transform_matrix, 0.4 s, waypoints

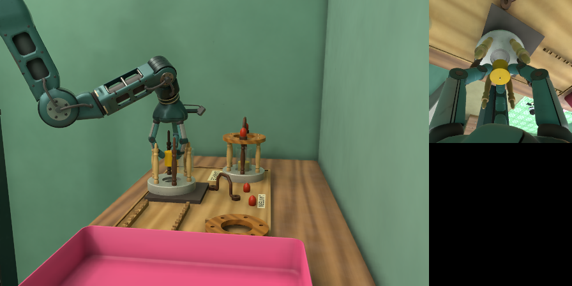R 351 308 127, 0 -1 -100, 14 -99 1, 32, tips 0 -25 152, 21 12 152, -21 12 152. Base. Camera 849 -670 387, -34 92 -21, 94 35 1
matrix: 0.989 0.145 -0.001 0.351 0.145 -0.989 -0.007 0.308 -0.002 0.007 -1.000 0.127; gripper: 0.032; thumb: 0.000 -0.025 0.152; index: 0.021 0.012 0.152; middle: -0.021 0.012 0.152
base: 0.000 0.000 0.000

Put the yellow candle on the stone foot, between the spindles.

matrix: 0.989 0.145 0.001 0.351 0.145 -0.989 -0.004 0.308 0.001 0.005 -1.000 0.091; gripper: 0.018; thumb: 0.000 -0.012 0.147; index: 0.008 0.001 0.145; middle: -0.009 0.003 0.146
base: -0.001 0.000 0.000
